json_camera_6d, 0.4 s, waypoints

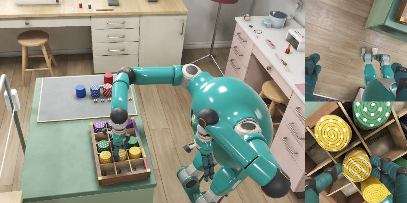R -151 240 1554, -4 76 64, 27 -61 74, 47, tips 0 -32 145, 12 32 146, -12 33 147. L 179 239 1302, -5 77 64, -43 -59 68, 126, tips 0 75 145, 12 -74 147, -12 -74 147. Base. Camera 1242, 6 -78 -63
{"right": {"position": [-0.151, 0.240, 1.554], "rotation": [-0.962, -0.206, 0.178, 0.269, -0.612, 0.744], "gripper": 0.047, "thumb": [0.000, -0.032, 0.145], "index": [0.012, 0.032, 0.146], "middle": [-0.012, 0.033, 0.147]}, "left": {"position": [0.179, 0.239, 1.302], "rotation": [-0.900, 0.239, -0.365, -0.432, -0.591, 0.681], "gripper": 0.126, "thumb": [0.000, 0.075, 0.145], "index": [0.012, -0.074, 0.147], "middle": [-0.012, -0.074, 0.147]}, "base": [0.000, 0.000, 0.000]}

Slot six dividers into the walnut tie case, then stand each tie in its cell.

{"right": {"position": [-0.151, 0.241, 1.555], "rotation": [-0.962, -0.206, 0.178, 0.269, -0.612, 0.744], "gripper": 0.052, "thumb": [0.000, -0.035, 0.145], "index": [0.012, 0.036, 0.147], "middle": [-0.012, 0.036, 0.147]}, "left": {"position": [0.179, 0.240, 1.302], "rotation": [-0.900, 0.238, -0.365, -0.432, -0.591, 0.681], "gripper": 0.126, "thumb": [0.000, 0.075, 0.145], "index": [0.012, -0.074, 0.147], "middle": [-0.012, -0.074, 0.147]}, "base": [0.000, 0.000, 0.000]}
